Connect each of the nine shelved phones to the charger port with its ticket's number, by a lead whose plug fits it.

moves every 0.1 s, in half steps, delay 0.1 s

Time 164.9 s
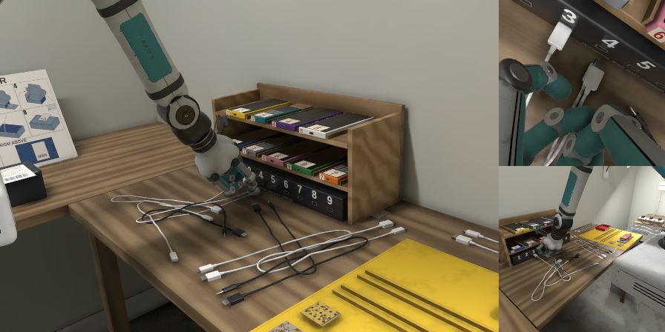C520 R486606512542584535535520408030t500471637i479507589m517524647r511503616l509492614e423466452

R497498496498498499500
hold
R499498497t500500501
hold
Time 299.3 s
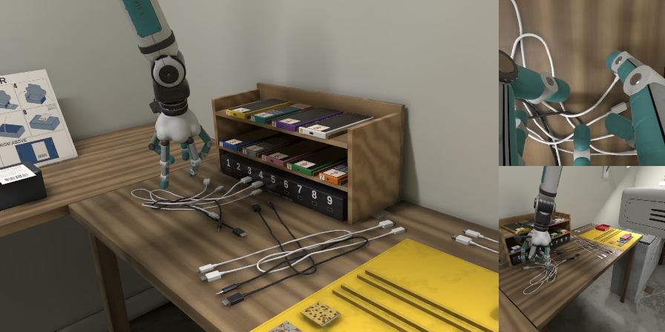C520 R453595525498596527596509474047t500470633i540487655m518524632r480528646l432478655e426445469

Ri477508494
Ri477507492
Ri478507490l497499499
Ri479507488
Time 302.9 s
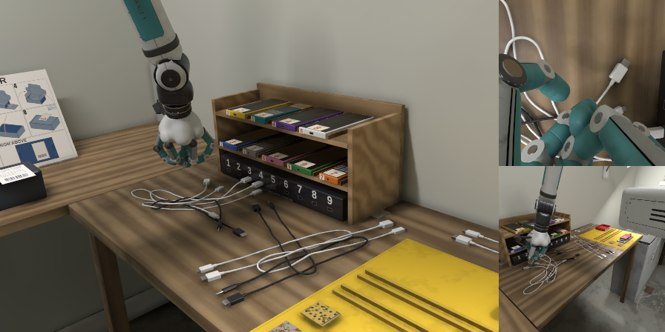C520 R457599528496594534596513474034t500470633i478507587m518524632r509488611l507502639e430450469

R551538535526500507500l507503492
R536526525519500504500l507503492
R516508509508500502500r504495484l507503491
R502498501l507504491
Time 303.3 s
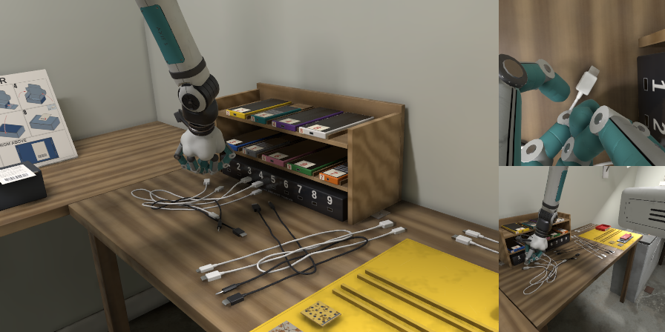C520 R465605534492589545595521477034t500470633i478507586m518524632r509488610l510502635e437460469

Rl507504490
Rl508504490
Rl508504489
Rl508505489
Rl508505489
Rr503495484l508505488
hold
Rl508505488
Rl508505488
Rl508506487
Rr504496484
Rl508506487
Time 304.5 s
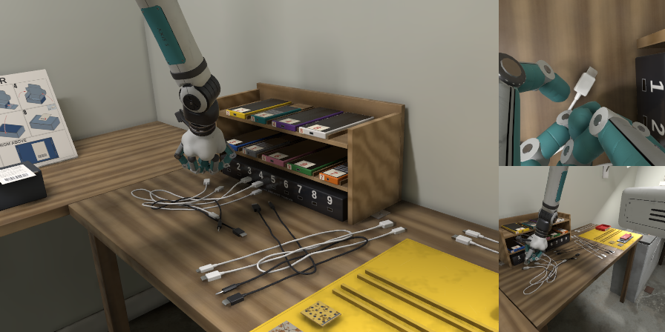C520 R465605534492589545595521476034t500470633i478508584m518524632r509487608l512500626e437460469

Rl508506487
Rl508506487
Rl508506486
hold
hold
Rl508506486
hold
hold
Rl509506485
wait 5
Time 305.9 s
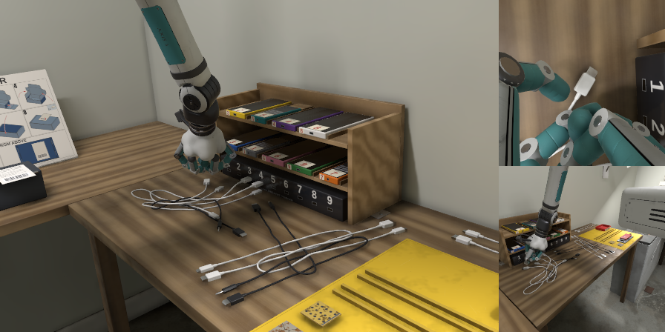C520 R465605534492589545595521476035t500470633i478508583m518524632r509487607l512500626e437460469

Rr503497499l499504501
Rr499503509l482498515
Rr493511517l484499512
Rr492511517l485498509
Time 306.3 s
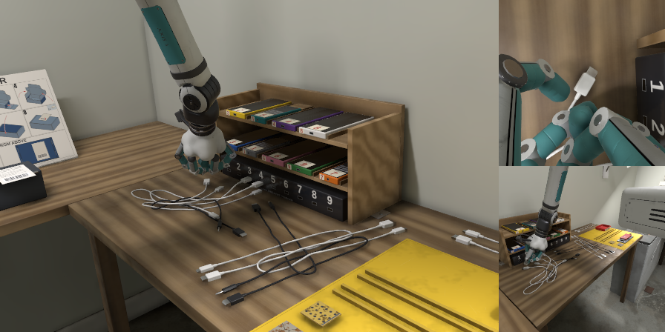C520 R465605534492589545595521476032t500470633i479507589m518524632r507491617l500499637e437460469

Rr491512516l486496506
Rr490514514l486495505
Rr489515513l486495505
Rr488516512l485495504
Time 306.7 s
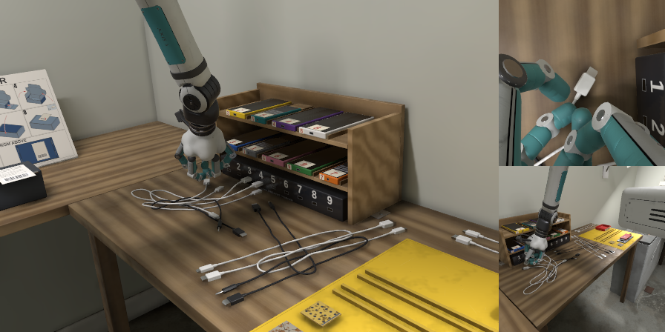C520 R465605534492589545595521476027t500470633i480507593m518524632r497504633l486495643e437460469

Rr488516510l487496503
Rr489515507
Rr490514504
Rr492511502
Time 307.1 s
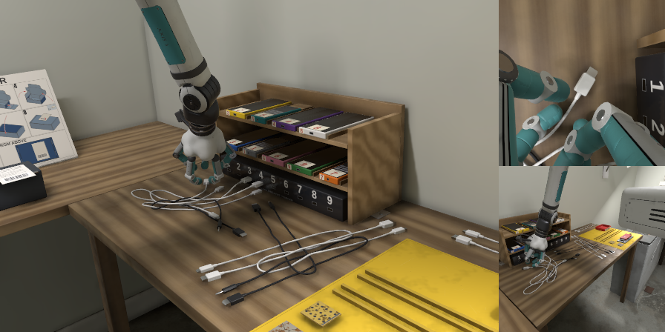C520 R465605534492589545595521476042t500470633i480507593m518524632r484522645l473491646e437460469

hold
hold
hold
hold
hold
